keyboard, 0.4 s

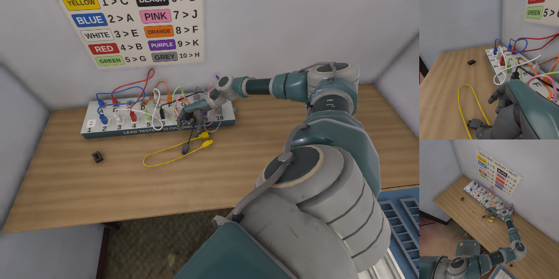R -84 611 428, -26 76 -60, -92 -1 39, 32, tips 15 14 124, 15 80 125, 7 43 74, -10 40 66, -21 39 59. Base. Head -45 57. Camera 696, 0 84 54, 100 0 0

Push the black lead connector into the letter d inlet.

> a5 f20 w14 k3 q5 j2 B -1 1 0.0
